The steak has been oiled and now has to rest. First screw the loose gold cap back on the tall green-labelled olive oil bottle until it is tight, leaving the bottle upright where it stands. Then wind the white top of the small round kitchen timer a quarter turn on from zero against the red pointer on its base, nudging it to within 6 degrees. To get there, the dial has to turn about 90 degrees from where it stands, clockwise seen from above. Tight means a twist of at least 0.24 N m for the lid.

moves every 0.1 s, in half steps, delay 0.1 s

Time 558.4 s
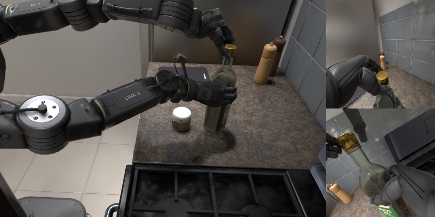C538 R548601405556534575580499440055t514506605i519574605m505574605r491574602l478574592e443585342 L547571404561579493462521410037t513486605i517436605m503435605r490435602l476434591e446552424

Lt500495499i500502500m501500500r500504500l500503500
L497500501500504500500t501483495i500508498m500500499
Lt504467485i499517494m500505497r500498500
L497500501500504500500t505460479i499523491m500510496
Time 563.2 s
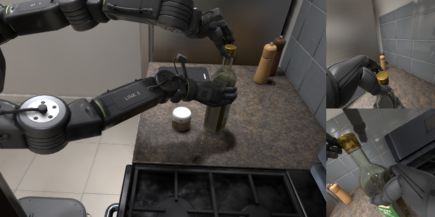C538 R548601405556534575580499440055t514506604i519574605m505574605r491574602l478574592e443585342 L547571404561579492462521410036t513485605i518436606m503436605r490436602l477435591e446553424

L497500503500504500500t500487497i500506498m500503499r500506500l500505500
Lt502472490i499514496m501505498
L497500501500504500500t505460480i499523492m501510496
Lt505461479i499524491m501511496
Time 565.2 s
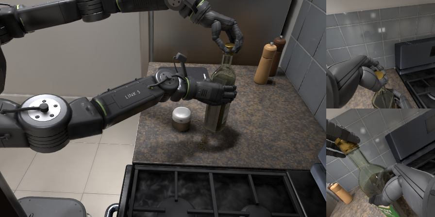C538 R548601406556534575580498441055t514506604i519573605m505574605r491574602l479573592e443585343 L547571404523579444403520488007t519467601i519453602m503441604r489444602l477444591e446559455

Lt495481491i499508498m500515495l500505500
R499510482 L499496506t495485493i501505499m500512496
Rt503548484l499499500 Lt493488495i501503499m500510496
Lt492493497i501500500m500505498r501504498
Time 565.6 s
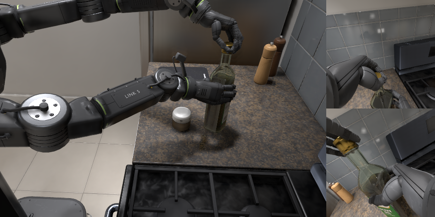C538 R547601407556534575581498441055t515506604i520573605m505574605r491574602l478574592e443585343 L547571404523579443403521489002t517465601i517455602m504446604r489446602l477449591e446559455

L497498507t494497499i500499501m500503499r501503499
Rl499498501 L496498505500498500500t498498499m500501499r500501500
L497500503t500499499i500501499m500501499r500501500l500499500
L497500503500496500500t500499499i500501499m500500499r500499500l500498500
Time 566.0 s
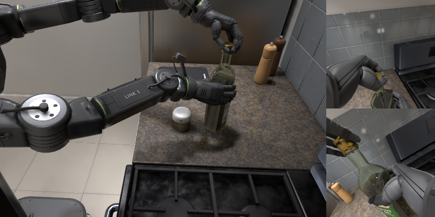C538 R547601406556534575581498441055t515506604i520573605m505574605r491574602l477574592e443585343 L547571404523579443403520488007t518467602i517452604m504444605r489444603l477449591e446559455

R500508485 L498500504t499500499i500500499m500499499r500499499l500497500
Rl500499500 L498500504500496500500t498501500i499499500m500499500r500498499l500497500
L498500505501496498500t497507501i499494500m500496500r500495499l500493500
L498500505501496498500t494518502i499485501m499490500r500489500l500488500
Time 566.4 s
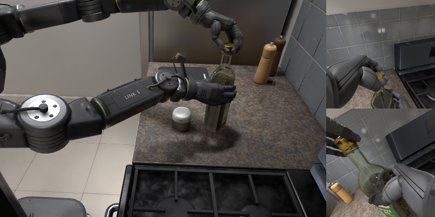C538 R547601406556534575581498441055t515506604i520573605m505573605r491574602l477574592e443585343 L547571404524579443403520487010t519469601i517450603m505441605r489442602l477445591e446559455

L498500505502490501500t493521502i500483501m499489500r501491500l500489500
L495500502501464503500t492519501i500486500m499493500r500495500l500492500
L491500496501436503500t497508501i500492501m499500501e493456490
L490498493500412500500t500499501i500500501m500503501r500501500
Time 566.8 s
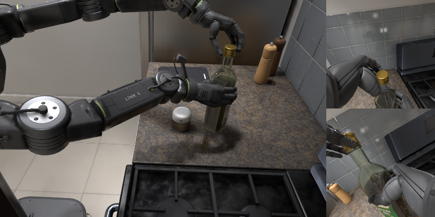C538 R548601405556534575580498441055t516506604i519573605m505574605r490574602l476573592e443585342 L547572405529580447405520477047t512491604i517431604m504431605r489433602l477433592e445556456

Rl502500500 L492496494502406496500i500504501m500503500
L495492496501426494500t501496500
Rt500547485
hold
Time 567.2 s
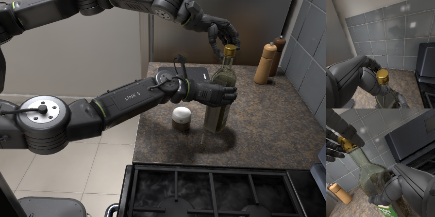C538 R548601405556534575580499441055t516506604i519573605m505574605r490574602l477574592e443585342 L546571404550579465424520438041t512488605i517434606m503434605r489434602l477432592e445551450

hold
hold
L498500499
Lt500498500i500504500m500503500r500503500l500503500
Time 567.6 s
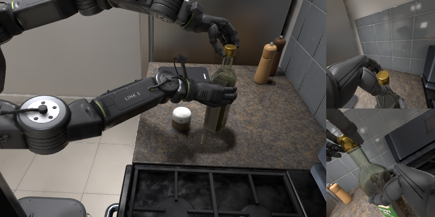C538 R548601405556534575580499441055t515506604i519573605m505574605r490574602l478574592e443585342 L546571405552579467427521435040t513487604i517434606m503434605r489434602l477432592e445550449

L500500500t500492500i500509500m500508500r500508500l500509500
L503500499499502502500t500489500i500512500m500512500r500511500l500511500
Lt500494499i500503499m500501499r500506500l500506500
L501502498500504500500t502481495i500509497m500501499l500501500
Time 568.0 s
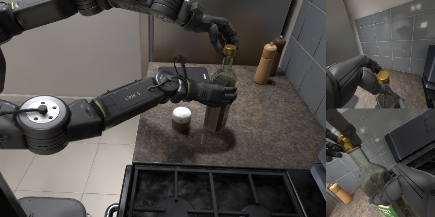C538 R548601405556534575580499441055t515506604i519573605m505574605r490574602l478574592e443585342 L547571405552579467427521435028t513482605i517441606m503442606r489443602l477442592e445550448

Lt504465485i500517493m500505497
L499500502500504500500t505459479i500523491m500510496
Lt505462480i499524491
Rt500547484i498473495l500499500 L499498502500506500500t504461480i499527490m501513496r500503500l500503500
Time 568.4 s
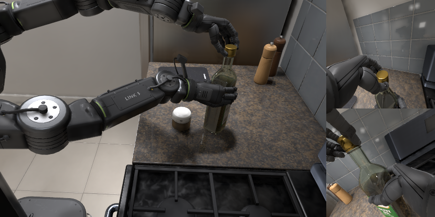C538 R548601405556534575580499441055t515506604i519574605m505574605r490574602l478574592e443585342 L547571405551579466426520436025t514478603i518440605m503441604r489443602l477441592e445551449

L499498502501520498500
L501498503501536498500
L502498505500548500500t503460478
L504498506500554500500
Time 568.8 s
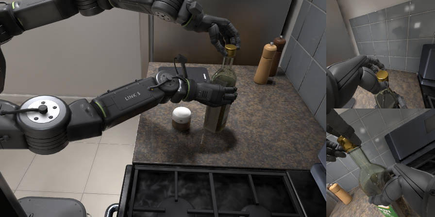C538 R548601405556534575580499441055t515506604i519573605m505574605r490574602l478573592e443585342 L547571404546579460419520445022t514478604i527444605m503441604r489446602l477444592e445552453

L504498506501558498500
L504496506499556497500
L502496505500542496500t502462479m502514495
L501496507t501465481i491520491m502520493r500503500l500503500
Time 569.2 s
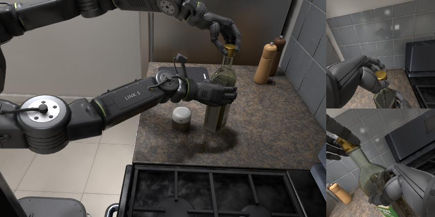C538 R548601405556534575580498441055t515506604i519573605m505574605r490574602l478574592e443585343 L547572404532580449406519472015t517473603i525450603m503439605r489446602l477444592e445556456

Rt499547485i498474496l498500500 L499496506499510497500t499472486i492513495r501508497l500504500
Rt502547485l498499500 Lt497479490i496507498r502511496l500504500
L498498505t495489496i501502501m499511496l500504500
Lt494496500i501498502m499505499r501504499
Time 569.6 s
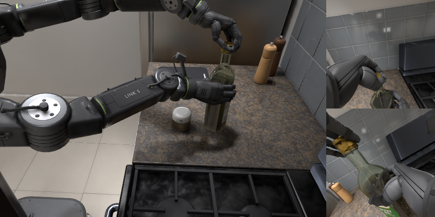C538 R547601407556534575581498441055t514505604i520572605m505573605r490574602l478574592e443585343 L547571404529579446405521479000t518464600i516455602m505447604r489446602l476448592e445557456

Lt492503501i501494502m499503499r501503499
Lt494502501i500496501m499502499r501502499
L498500505500498500500t498499499i500501499m500502499r500501499l500499500
L498502504500496500500t501497499i500504499m500500499r500500499
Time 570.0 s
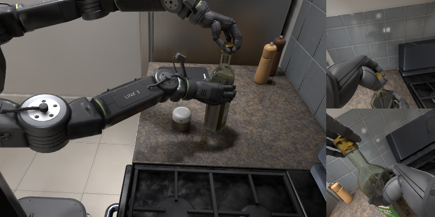C538 R547601406556534575581498441055t515505604i520572605m505573605r490574602l478573592e443585343 L547571404529579446405521479008t517469603i517450604m504446605r490445603l476451592e445557456

Lt500498498i500502499m501500499r500499500l500498500
L498500504500496500500t499499499i500500499m500499499r500499500l500497500
L498500504500496500500t497500499i499499499m500499499r500498500l500496500
L497498503500496500500t496506501i499493501m500495500r500495500l500492500
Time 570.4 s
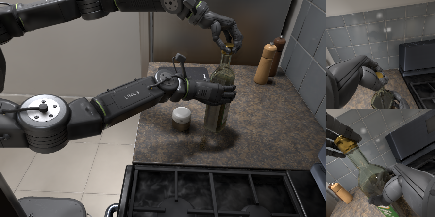C538 R547601406556534575581498441055t515505604i520572605m505573605r490573602l478573592e443585343 L547571404530579446405521477008t520468602i517452603m505443605r490444602l476448592e445557456

L497498503500496500500t493517502i500484502m499488500r500490500l500487500e501492498
L497498503502492501500t491520502i500482501m499487500r500492500l500488500
Rt501548484r500494500l501500500 L495500502502472501500t490519501i500485500m499494500l501492500
L494498499502448501500t494510500i500494500m499501500
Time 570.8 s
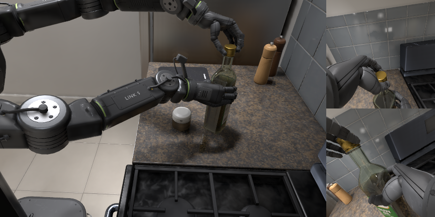C538 R548601405556534575580498441055t516506604i519573605m505573605r490573602l477573592e443585342 L547571404532579448406521474040t514486604i517434605m504431605r489435602l476435592e445555456

L494498495500428500500t500500501i501501500m499504500
L494494493501422498500t502496500i501504500
Rt500548484i498473495l500499500 L495494496499440497500t503495500
hold
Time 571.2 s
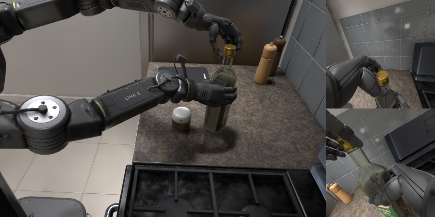C538 R548601405556534575580499441055t515506604i519573605m505574605r490574602l478574592e443585342 L547571404547580462420520443042t512489604i518433605m503434605r489434602l477433592e445551450

L497498501501484498500
hold
Rl500498501
hold
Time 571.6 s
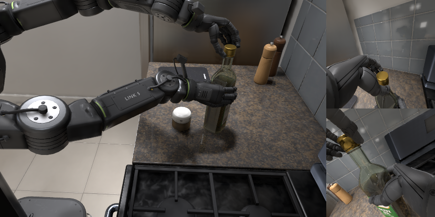C538 R548601405556534575580499441055t515506604i519573605m505574605r490574602l478574592e443585342 L547571405552579467427521435040t513487604i518434605m503434605r489434602l477433592e445550448

Lt500498500i500502500m500502500r500503500l500502500
Rt500548484l500499500 Lt500492500i500508500m500508500r500509500l500507500
L500500500500502500500t500489500i500512500m500512500r500511500l500511500
Lt500496500i500501500m500501500r500504500l500505500
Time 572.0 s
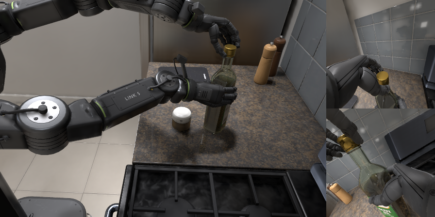C538 R548601405556534575580499441055t515506604i519573605m505574605r490574602l478573592e443585342 L547571405552579467427521435032t513483604i518439605m503439605r489440602l477437592e445550448

L500500500500504500500t501483496i499507499m500501499r500501500
Lt503466486i499515495m501505497l500499500
Lt505459479i499522492m501510496
Rt499548484 L499500502500502500500
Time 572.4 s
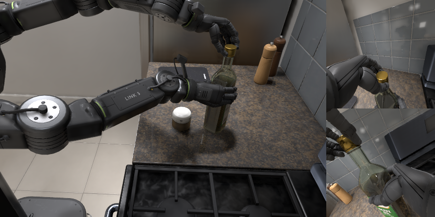C538 R548601405556534575580499441055t515506604i519573605m505574605r490574602l478573592e443585342 L547571404551579466426521436025t513478604i518440605m503440605r489442602l477441592e445551448

L499498502500506500500t505461479i499526490m500514495r500503500l500504500
L498498504500520500500e496500518
L500498504500536500500t504462479
L501500507500548500500t504461479
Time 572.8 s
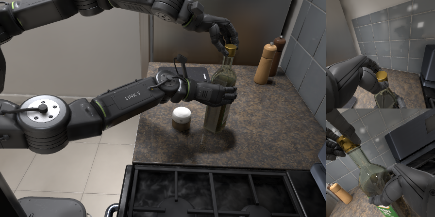C538 R548601405556534575581499441055t515506604i519573605m505574605r490574602l478573592e443585342 L547571404549579463422520441024t514478604i513440605m502441604r489445602l477444592e445551451

L503500508500554500500
L503500508498556499500
L504498506498554499500t500460478m502511497
L503498503498542499500
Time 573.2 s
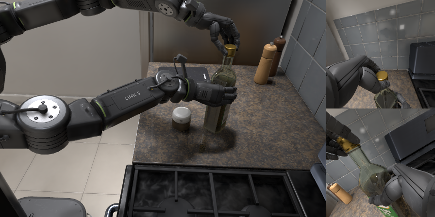C538 R548601405556534575580499440055t515506604i519573605m505574605r490574602l478573592e443585342 L547571405536580452409520465023t519478604i512441604m502444603r489445602l477444592e445554456

Rt498548484l501500500 Lt496460478m502509499
hold
Lt494460478
hold
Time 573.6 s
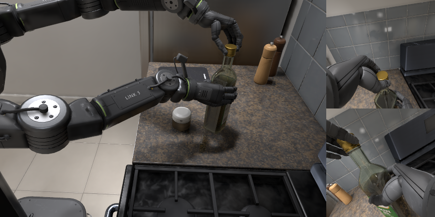C538 R548601405557534575580499440055t515506604i519573605m504574605r490574602l478574592e443585343 L548571405530579447405521477023t519478604i512442604m502444604r489445602l477444592e445556456

Lt493460477i505525490m502509497
L496498500500504500500
L497496501500514500500
L498498504500522500500t496463480i496513496m501515495r501506498
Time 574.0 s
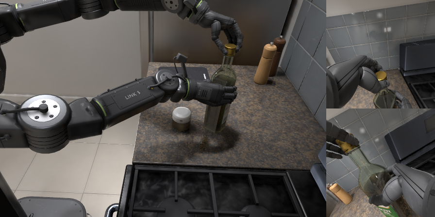C538 R548601406556534575580499440055t514506604i519573605m505574605r490574602l479574592e443585343 L547571405529579446405520478018t514475603i523448603m503440605r489445603l477444592e445556456

Rt503548484l498499501 L500498504500520500500t496468483i495506498r501508497
Lt496475488i496499501r502511496
L499498506499506497500t496476489i498503499
Lt496477489i498506498m500515494r502509497
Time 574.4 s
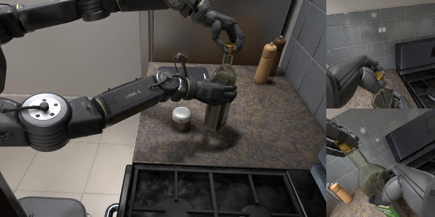C538 R548601406556534575580498441055t516506604i520573605m505574605r491574602l478574592e443585344 L547571404523579444403520487015t512472602i519449604m504440605r488444603l477444592e446558454

Lt496476489
Lt496476489i499506498m500513495r502507498
L498498505t496482493i499504499m501510497r501505498
L498498504t498494498i500501499m501503499r500502499
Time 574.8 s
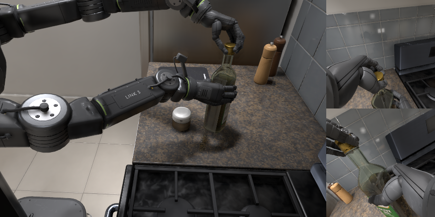C538 R548601406556534575581498441055t516506604i520573605m505574605r491574602l478574592e443585343 L547571404523579443403520488015t512473603i519450604m503441605r489445603l477444592e446558455

L497498501t500501500i500499500m500499500r500499500l500499500
L497498501502496501500i500499500m500499500r500498500l500498500
Lt499501500i500499500m500498500r500497500l500497500
L497500501500496500500i500499500m500498500r500497500l500497500
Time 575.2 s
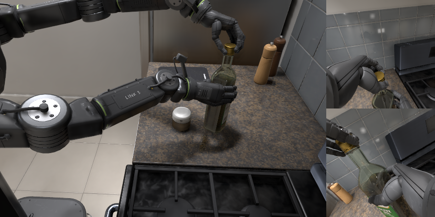C538 R548601406556534575581498441055t516506604i520573605m505574605r490574602l478574592e443585343 L547571404524579443403520488021t514477603i520447604m503439605r488444602l477443592e446558454

L497500503501496498500t498505500i499495500m500495500r500493500l500493500
L497500503501496498500t497510500i498490500m500494500r501491500l500490500
L497498503504492502500t496511500i498488500m500496500
L497498497515468511500t497509500i498490500m500499500
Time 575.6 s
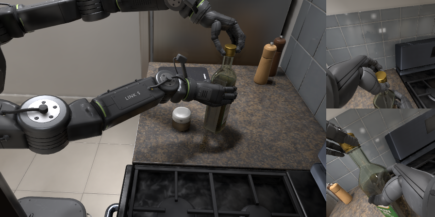C538 R548601405556534575580498441055t516506604i519573605m505574605r490574602l477574592e443585342 L547571405525579444403521486035t513484604i519438605m503434605r489436603l477434592e446558455

L497496492526440520500t500502501i499497501m500501500r501499500
Rl501500500 L495494491527420523500t501499501i500501501e504442394
L494490493522414519500
L495490496516434509500t501498500i500502500
